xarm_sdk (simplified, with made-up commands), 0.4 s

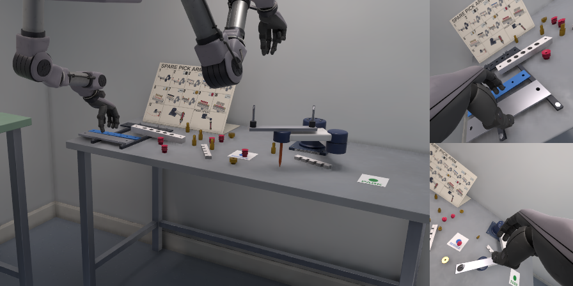R 480 -321 409, 1 0 -100, 100 -1 1, 32, tips 15 23 124, 23 71 125, 5 71 125, -11 40 66, -27 37 59. L 438 310 63, 0 -10 -100, -100 0 0, 57, tips 15 -11 124, 24 -83 125, 5 -83 125, -14 -83 122, -36 -83 109. Base. Camera -1060 -902 564, 86 42 -28, 45 -89 3
right.set_servo_cartesian([480.1, -320.9, 408.5, 179.7, -0.3, 89.6])
right.set_gripper_position(287)
right.move_thumb(14.9, 23.3, 123.9)
right.move_index(22.6, 70.9, 124.8)
right.move_middle(5.0, 70.6, 125.0)
right.move_ring(-11.3, 39.9, 65.8)
right.move_little(-27.0, 37.3, 59.2)
left.set_servo_cartesian([438.1, 310.5, 63.4, -179.9, -5.7, -90.2])
left.set_gripper_position(507)
left.move_thumb(15.3, -10.7, 124.3)
left.move_index(23.8, -82.8, 125.2)
left.move_middle(5.0, -83.1, 125.3)
left.move_ring(-14.0, -83.3, 121.7)
left.move_little(-35.6, -83.2, 109.4)
base.move(0.0, 0.0, 0.0)

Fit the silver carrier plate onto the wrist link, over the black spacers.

right.set_servo_cartesian([480.0, -321.0, 408.4, 179.7, -0.3, 89.6])
right.move_thumb(14.9, 22.8, 123.9)
right.move_index(22.8, 70.1, 124.8)
right.move_middle(5.0, 70.8, 125.0)
right.move_ring(-11.5, 40.5, 65.2)
right.move_little(-27.1, 37.5, 59.1)
left.set_servo_cartesian([438.5, 310.4, 59.9, -179.9, -5.7, -90.1])
left.set_gripper_position(508)
left.move_thumb(15.4, -10.4, 124.3)
left.move_index(23.9, -83.3, 125.3)
left.move_middle(5.0, -82.5, 125.3)
left.move_ring(-14.5, -83.4, 121.7)
left.move_little(-35.9, -83.2, 109.4)
base.move(0.2, 0.0, 0.0)
